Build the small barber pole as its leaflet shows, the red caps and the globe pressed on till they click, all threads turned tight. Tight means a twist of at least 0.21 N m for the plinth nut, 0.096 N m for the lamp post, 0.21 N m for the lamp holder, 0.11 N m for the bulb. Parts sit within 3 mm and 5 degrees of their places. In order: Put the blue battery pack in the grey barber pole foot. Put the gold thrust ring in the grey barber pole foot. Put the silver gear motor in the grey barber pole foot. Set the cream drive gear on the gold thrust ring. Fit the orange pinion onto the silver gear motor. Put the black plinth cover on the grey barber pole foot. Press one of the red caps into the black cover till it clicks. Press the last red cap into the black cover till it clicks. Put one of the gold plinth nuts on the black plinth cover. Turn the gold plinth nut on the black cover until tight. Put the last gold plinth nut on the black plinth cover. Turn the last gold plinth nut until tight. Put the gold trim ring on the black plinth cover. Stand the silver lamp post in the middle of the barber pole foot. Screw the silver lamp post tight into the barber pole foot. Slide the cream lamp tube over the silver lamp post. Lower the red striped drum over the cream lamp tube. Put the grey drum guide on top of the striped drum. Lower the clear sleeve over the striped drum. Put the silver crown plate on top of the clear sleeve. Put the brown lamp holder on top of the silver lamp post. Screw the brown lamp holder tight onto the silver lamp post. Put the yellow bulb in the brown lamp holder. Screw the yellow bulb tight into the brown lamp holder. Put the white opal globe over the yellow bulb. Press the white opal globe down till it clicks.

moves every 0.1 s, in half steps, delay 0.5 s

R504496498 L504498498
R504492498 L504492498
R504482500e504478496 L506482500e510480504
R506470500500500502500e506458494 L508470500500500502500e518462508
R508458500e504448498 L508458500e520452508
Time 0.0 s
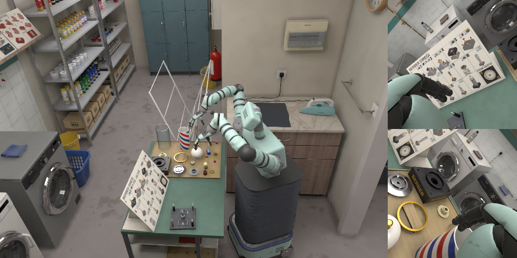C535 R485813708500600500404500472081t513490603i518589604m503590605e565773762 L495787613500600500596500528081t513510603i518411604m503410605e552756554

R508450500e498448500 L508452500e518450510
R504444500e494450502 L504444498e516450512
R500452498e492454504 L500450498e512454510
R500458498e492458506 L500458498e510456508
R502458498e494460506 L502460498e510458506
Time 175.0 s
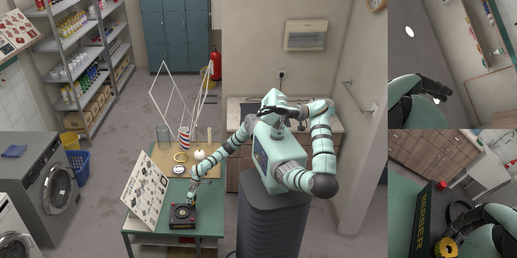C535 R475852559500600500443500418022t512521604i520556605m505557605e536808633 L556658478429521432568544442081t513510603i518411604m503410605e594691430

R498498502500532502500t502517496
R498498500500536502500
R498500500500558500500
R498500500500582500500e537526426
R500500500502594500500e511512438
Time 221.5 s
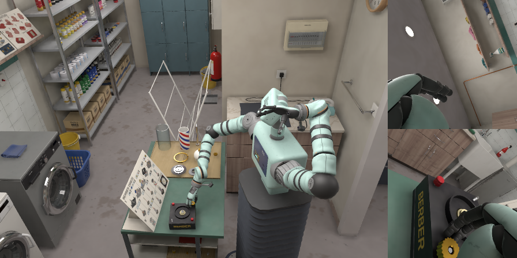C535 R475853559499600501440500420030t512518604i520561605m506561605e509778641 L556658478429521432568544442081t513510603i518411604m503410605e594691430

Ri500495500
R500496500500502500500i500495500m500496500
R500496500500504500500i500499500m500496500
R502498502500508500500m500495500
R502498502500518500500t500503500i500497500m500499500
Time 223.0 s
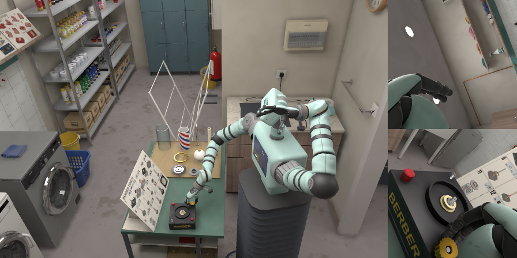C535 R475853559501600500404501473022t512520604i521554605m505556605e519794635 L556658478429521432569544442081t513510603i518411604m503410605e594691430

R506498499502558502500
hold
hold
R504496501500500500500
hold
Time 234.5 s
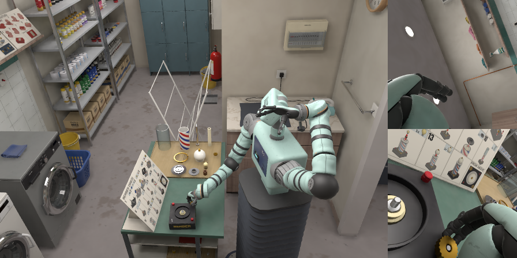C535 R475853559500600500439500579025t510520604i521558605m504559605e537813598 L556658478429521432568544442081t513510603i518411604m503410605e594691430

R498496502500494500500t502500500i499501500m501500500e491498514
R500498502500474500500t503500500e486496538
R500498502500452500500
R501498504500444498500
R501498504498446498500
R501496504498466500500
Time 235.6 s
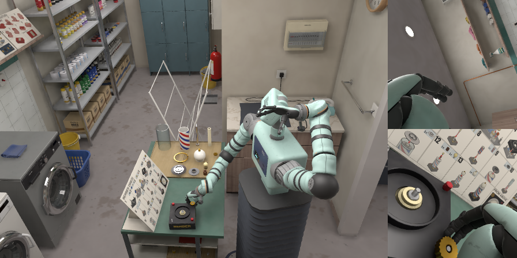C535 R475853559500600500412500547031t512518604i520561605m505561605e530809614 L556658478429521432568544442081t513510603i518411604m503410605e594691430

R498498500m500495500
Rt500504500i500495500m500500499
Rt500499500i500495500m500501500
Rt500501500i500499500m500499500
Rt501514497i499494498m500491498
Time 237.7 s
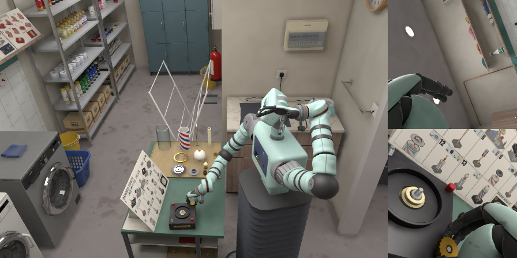C535 R475853559500600500411500545021t512522604i520555605m505556605e529808616 L556658478429521432568544442081t513510603i518411604m503410605e594691430

R499496504500520500500
R499498504500522502500
R501498504500522502500
R501496504500518500500
R501496504500514500500
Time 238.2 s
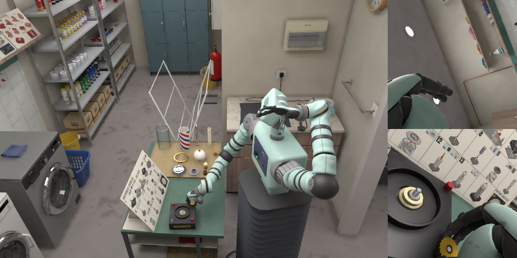C535 R475853559501600500413501550021t512522604i521554605m505556605e529809614 L556658478429521432568544442081t513510603i518411604m503410605e594691430

R501498506500514500500t510533485m499483492
R501498506500514500500
R501496506500514500500t512533485
R501498506500516500500
R501498506500514500500e502500483
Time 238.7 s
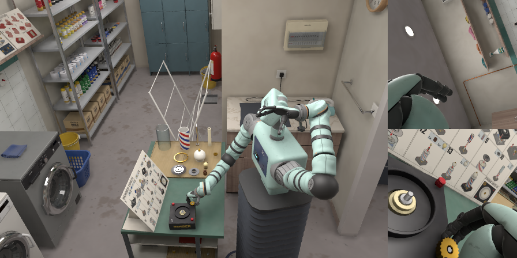C535 R474853559500600500423500564021t508522604i521554605m506557605e533811608 L556658478429521432569544442081t513510603i518411604m503410605e594691430

R501496504500514500500
R501496504500516500500t513534484
R503498505500514500500
R506498507500514500500t506532485i497487495m498482491
R507496505500514500500t495526488i497486495m498480492
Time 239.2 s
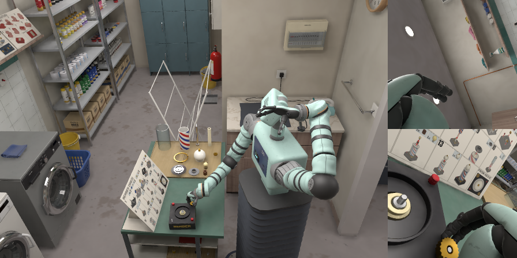C535 R474853559500600500432500573021t508522604i521553605m506557605e534812603 L556658478429521432568544442081t513510603i518411604m503410605e594691430

R510494500498514500500t493511495
R510496498500512500500t494511495i499487496
Rt495513493i499485494m500487494
R507498492500502500500m501487494
Rt495514492i497484493
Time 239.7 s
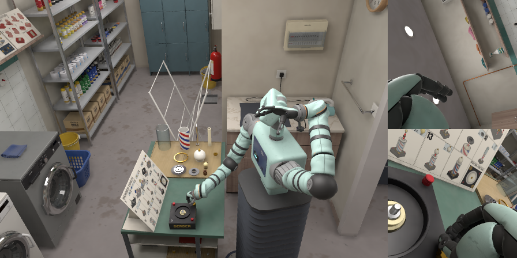C535 R473853559501600500442500581000t524543596i519547603m505551603e535812598 L555659478429521432569544442081t513510603i518411604m503410605e594691430

hold
Rt496515491
R502496500500500500500i493485494m503488494
R504496499t497516491
Ri492485494
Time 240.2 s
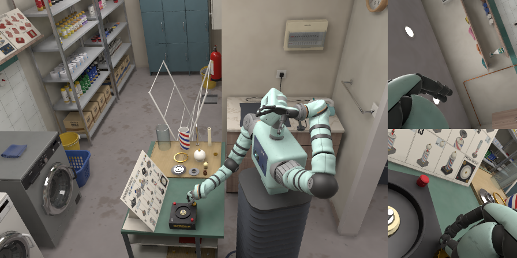C535 R474853560501600500448500585000t522544598i520548604m501545603e536812595 L556658478429521432569544442081t513510603i518411604m503410605e594691430

Rt501509496m500488494
Rt501507496
Ri495492496m499487493
R505498493t501502499i496495498m500491495
R506498489498500500500t499485506i499507502m501505500
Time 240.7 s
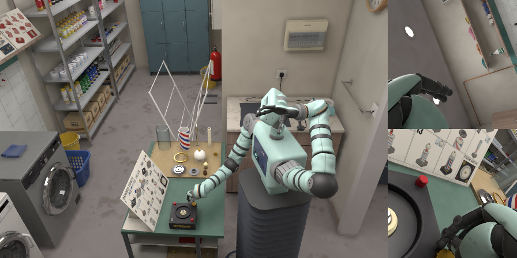C535 R474853561501600501448500585000t515552594i521539602m505542602e536812595 L556658479429521432569544442081t513510603i518411604m503410605e594691430

Rt498466510i501521503m501518502
R506496490t499461510i501525502m501520502
Rt499464509i502522502m501521502
Rt498464507i500513500m501511500
Rt497463505m501504500
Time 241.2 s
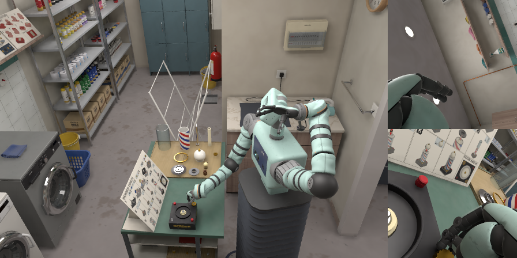C535 R474853561500600501448500585000t514553595i520539603m504542603e536812595 L556658479429521432569544442081t513510603i518411604m503410605e594691430

Rt496459504i499502500
Rt495458502
Rt491464498
Rt493479496
Rt498508501
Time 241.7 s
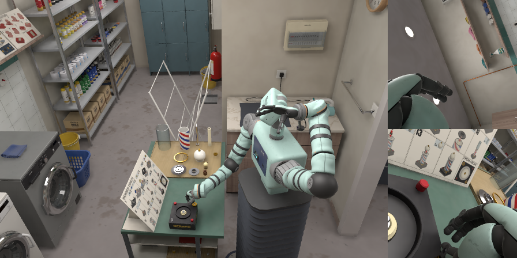C535 R473852560500600500448500585016t516537600i521565605m505566605e536812595 L555658479429521432569544442081t513510603i518411604m503410605e594691430

Rt501519502
Rt502520502
R498500502t502512501
Rt501507500
Rt500507500
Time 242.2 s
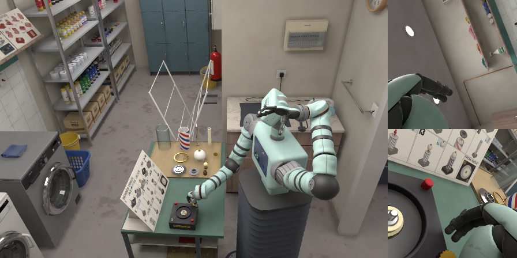C535 R475853558500600500448500585062t511491602i520566605m506566605e537812594 L557659477429521432568545442081t513510603i518411604m503410605e594691430

Rt499507500
Rt499507500
hold
Rt499507499
hold
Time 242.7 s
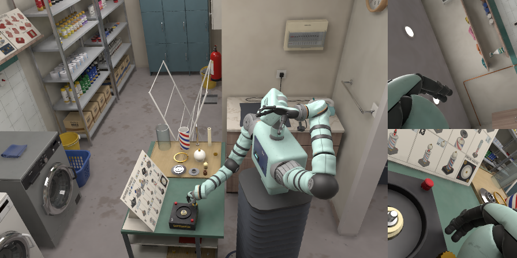C535 R474853559500600500448500585044t513509605i520566605m506566605e537812594 L556659478429521432569544442081t513510603i518411604m503410605e594691430

Rt498508499
Rt498508499
Rt498509499
hold
Rt498509499
hold
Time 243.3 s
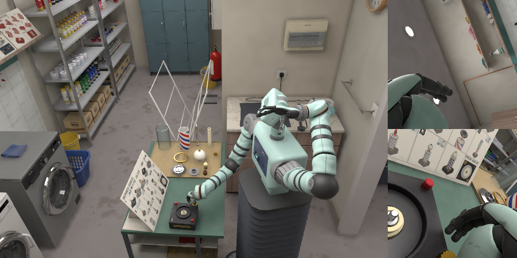C535 R474853558500600500448500585042t514511605i520566605m506566605e537812594 L556658478429521432568544442081t513510603i518411604m503410605e594691430

Rt498508499m500499500
R505498503t499503500i500498500m500498500
R512496499t500511499i499495500m500495499
R516496497t501523495i499489498m499490497
R517498494500496500500t502534489i498484497m499485495
R514498497500480500500t501532488i499486496m499487495
R507496503500456500500t495495501i501505501m501505502
R506496507498440500500t492490502i501508502m501505502e470494586
R506498509498434500500t490487502i501509502m501505502
R506500507500450498500t491491501i500504501m500502501
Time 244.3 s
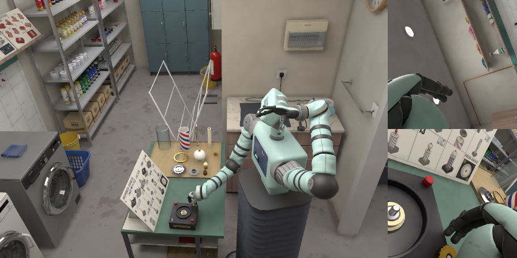C535 R476853557500600500448500585031t516517604i520561605m505561604e538813593 L556658478429521432568544442081t513510603i518411604m503410605e594691430

R503498503500478498500t496496500i499500500
Rt501501500i500499500m500499500
Rt503504500i500499500
R500498498
hold
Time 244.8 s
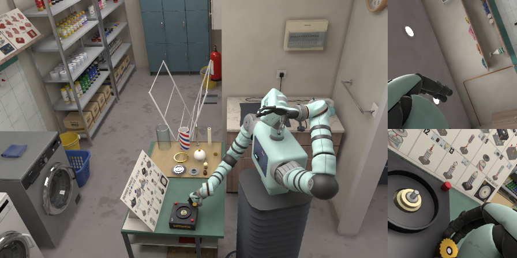C535 R478853557499600500418500557032t513517605i520561605m505562605e534812609 L556658478429521433568544442081t513510603i518411604m503410605e594691431

Rt501504500i500497500m500496500
Rt501506500i500495500m500495500
R498496502i500495500m500495500
Rt500501500i500495500m500494500
Ri500495500m500499500
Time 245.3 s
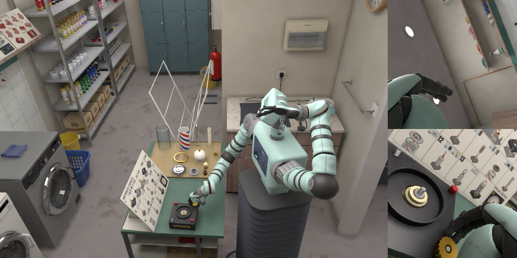C535 R478853557500600500413500549033t512516605i520561605m505562605e532811613 L556659478429521432568544442081t513510603i518411604m503410605e594691430

Ri500497500
Rt502518495i499494498m500493497
Rt503531489i498489496m499486494
Ri498488496
Rt503528490i498489496
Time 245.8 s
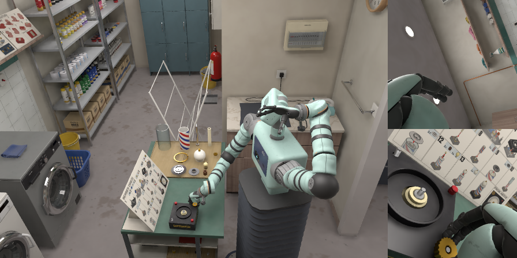C535 R478853557500600500413500549025t512518605i520556606m505557606e532811612 L556658478429521432568544442081t513510603i518411604m503410605e594691430

Rt503529489i498488496m500486494
Rt503527490i498489496
hold
Rt503529489i498488496
Rt503527490i498489496
Rt504530488i498487496m499485494
Rt504533486i498485495m499484493
R501498504500502500500t503527490i499489496m499487494
R501498504500506500500t503528489i499488496m499486494
R500496502500512500500t504532487i498486495m499484493
R500496502500516500500t504535484i497485494m499483492
R500498502500518500500t505536483i497484494m499482492
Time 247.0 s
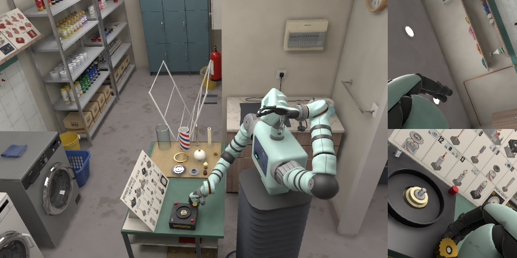C535 R478853557500600500413500549022t512521605i520554605m506556605e532811612 L556658478429521432568544442081t513510603i518411604m503410605e594691430

R500498502500520500500m498482492
R501496504500520500500
R501496504500516500500
R501498504500514502500t509536483m498481491e503500487
R501498504500512502500
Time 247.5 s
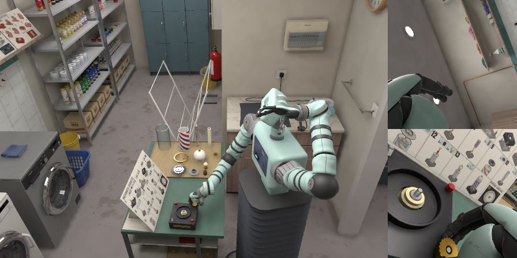C535 R478853557500600500418500557021t511521604i520554605m507556605e534812609 L556658478429521432568544442081t513510603i518411604m503410605e594691430

R501496504500512500500
R501496504500512500500
R501498504500512500500t511535484
R501496504500512500500
R501496504500512500500
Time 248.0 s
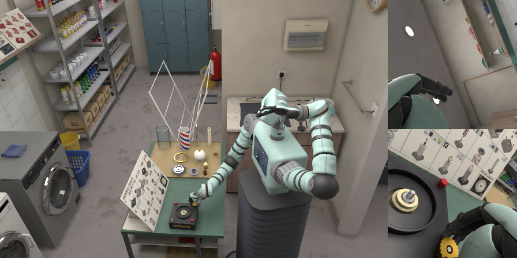C535 R478853557500600500428500569020t509522604i522553605m504556605e536813603 L556658478429521432568544442081t513510603i518411604m503410605e594691430

R501498504500512500500t513535483i496484493
R501496504500512500500
R501496504500512500500
R501498504498512500500
R501496504498514500500t514535483
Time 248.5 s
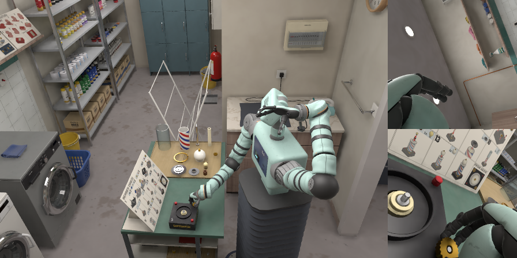C535 R478853557500600500436500577020t508522604i522553605m503556605e538813599 L556658478429521432568544442081t513510603i518411604m503410605e594691430

R501496504500512500500
hold
Rt515536483i495483493
hold
hold
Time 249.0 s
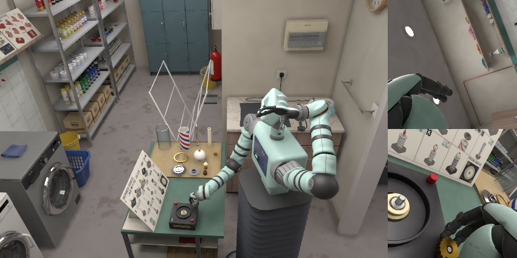C535 R478853557500600500444500583019t507522604i522552605m503556605e539813595 L556658478429521432568544442081t513510603i518411604m503410605e594691430

Rt512527490i495488495m501487494
R500496502t504508499i498496499m501496499
Rt500499500i500501500m500501500
Rt500499500i501501500m499501500
R502496502t501499500i501502500m499502500
Rt501499500i500502500m499502500
Rt502495500i500506500m500506500
Rt504496500i499506500m501505500
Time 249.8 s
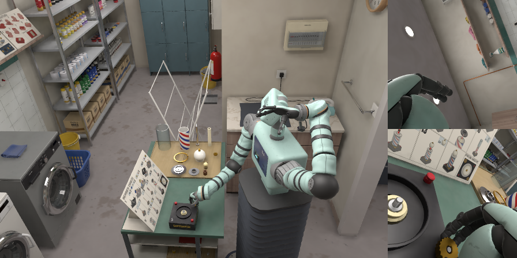C535 R478853557500600500447500585022t507521604i522553605m504557605e540813593 L556658478429521432568544442081t513510603i518411604m503410605e594691430

Rt504498500i498505500m502502500
Rt503501500i498502500m502499500
Ri498500500
R500496502500498500500t501501500
R500496502500490500500t501501500
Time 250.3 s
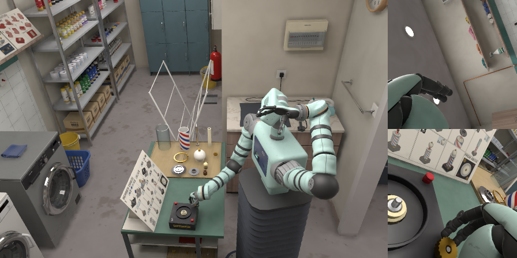C535 R478853557500600500447500585030t508517604i523558605m503561606e540813593 L556658478429521432568544442081t513510603i518411604m503410605e594691430

R500496502500468500500e484500548
R498496502498446500500
R499498504498436500500
R501500506500440498500
R503498503500464498500e474486551
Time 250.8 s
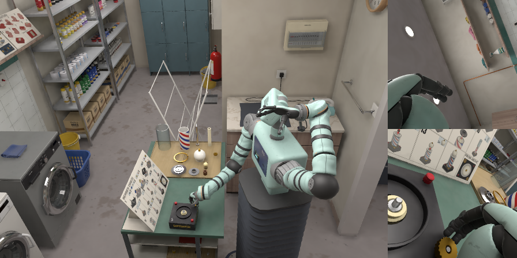C535 R478852557500600500446500584032t512517604i520561605m505561606e540813593 L556658478429521432568544442081t513510603i518411604m503410605e594691430

R502498502
hold
hold
hold
Rm501499500
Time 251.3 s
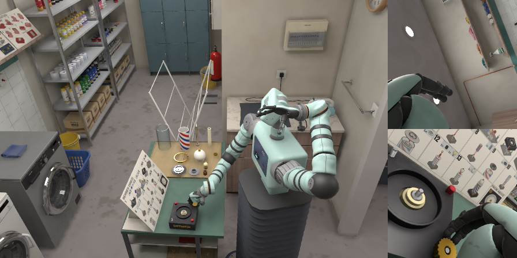C535 R478852557500600500413500550031t512517604i520561605m505561606e533811611 L556658478429521432568544442081t513510603i518411604m503410605e594691430

Rt500505500i500496500m501495500
Rm500494500
Rt500505500m500494500
Rt500499500i500496501m500499500
Ri500496500
Ri500498500
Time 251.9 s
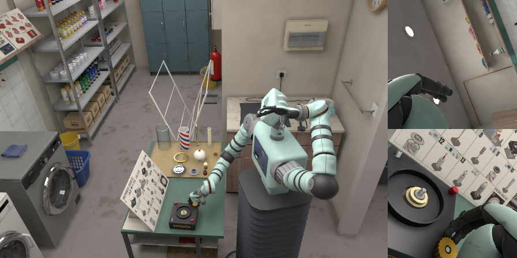C535 R478852557500600500412500548031t512517604i520561605m505561606e532810613 L556658478429521432568544442081t513510603i518411604m503410605e594691430

Rt501516496i499495498m499491497
Rt502527492i498491497m499487495
Rt503528490i498489496m499486494
R500496502t502526491
hold
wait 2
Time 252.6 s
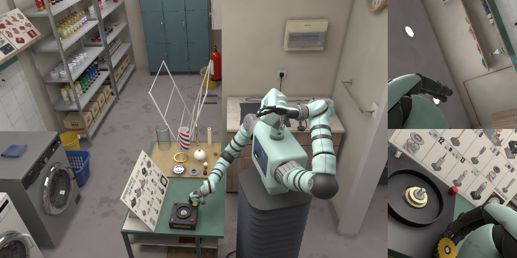C535 R478852557500600500412500548025t513519605i520556605m505557606e532810613 L556658478429521432568544442081t513510603i518411604m503410605e594691430

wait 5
R500496502500506500500
R500496502500512500500
R500496502500516500500
R500496502500518500500t502527489i499489496m500486494
R501496504500520500500t503530488i498487496m500484493
R501496504500520502500t505533485i498486495m499482492
R501496504500516502500t506535485i497485495m499481492
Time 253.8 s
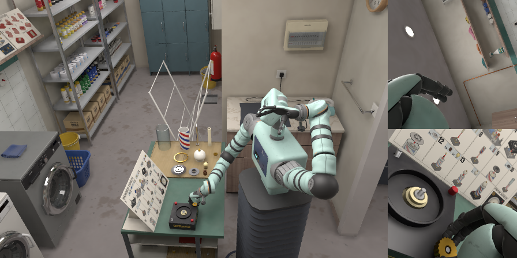C535 R478852557500600500413500550022t513521604i520555605m505556605e532811612 L556658478429521432568544442081t513510603i518411604m503410605e594691430

R503496503500512500500t507535484m498481491
R503496503500510500500t508535484
R503496503500508500500
R501496504500508500500
R501496504500510500500
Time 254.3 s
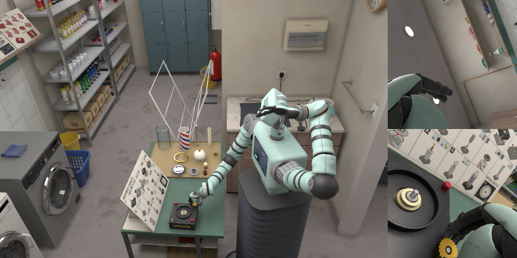C535 R478852557500600500423500563021t510521604i520554605m506557605e535813606 L556659478429521432569544442081t513510603i518411604m503410605e594691430

R501496504500510500500
R501496504500510500500
R501496504500510500500t511534484
R503496503500508500500
R503496503500508500500e500498492
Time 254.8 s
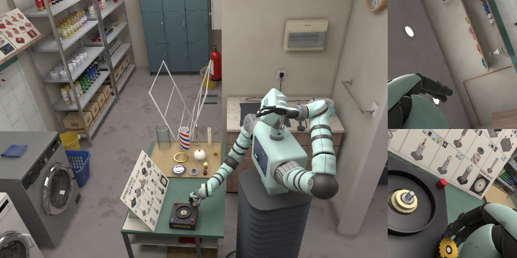C535 R478852556500600500429500570020t508522604i520554605m503556605e537813602 L556658478429521432569544442081t513510603i518411604m503410605e594691430

R501496504500510500500i497484494
R501496504500510500500
R501496504500510500500
R501496504500510500500
R501496504498510500500t513534484
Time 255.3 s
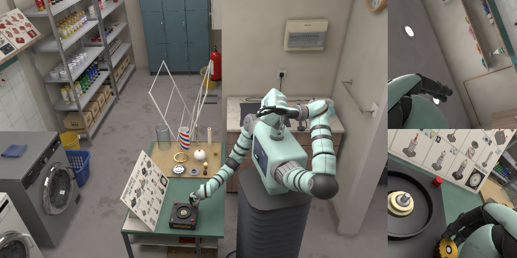C535 R478852557500600500435500576020t508523604i520554605m503556605e538814599 L556658478429521432569544442081t513510603i518411604m503410605e594691430

R503496503498510500500
R503496503500510500500
hold
R502496502500504500500t515534484i497483493m501482492
hold
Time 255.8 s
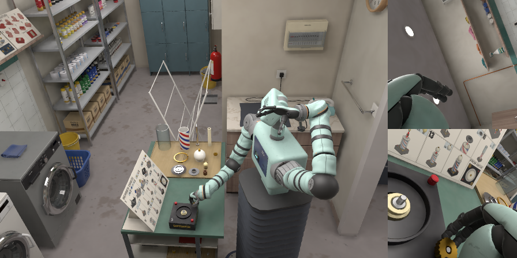C535 R478852557500600500441500581020t507522604i520554605m503556605e539813596 L556658478429521432568544442081t513510603i518411604m503410605e594691430

hold
Rt508519494i498491497m501490496
Rt499500500i499500500m501500500
Rt499499500i500501500m500501500
Rt499499500i500502500m500501500
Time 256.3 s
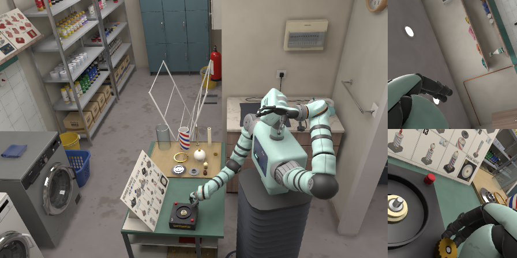C535 R478852557500600500445500584020t507522604i520554605m503556605e539813594 L556658478429521432569544442081t513510603i518411604m503410605e594691430

Rt500499500i500502500m499502500
Rt500498500i500502500m500502500
R500498502t503491500i499508500m500509500
Rt504491500i499511500m502509500
Rt504493500i499507500m502506500
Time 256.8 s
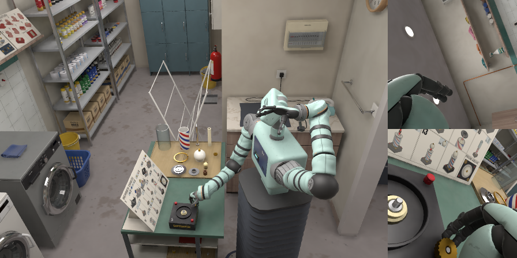C535 R478852557500600500446500584025t507520604i521557605m503558606e539813594 L556659478429521432568544442081t513510603i518411604m503410605e594691430

Rt503498500i500503500
Rt502500500
hold
hold
hold
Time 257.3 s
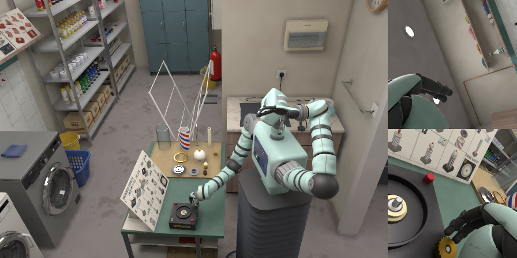C535 R478852557500600500446500584041t510513604i520566605m504566606e540813593 L556658478429521432568544442081t513510603i518411604m503410605e594691430

Rt501500500
hold
R501490504
R501478504e500500500
R501460506500494500500e499500504
R501440514500486500500e504504511
R504436538500478500500e510510537
R507446572500470500500
R508456594500468500500
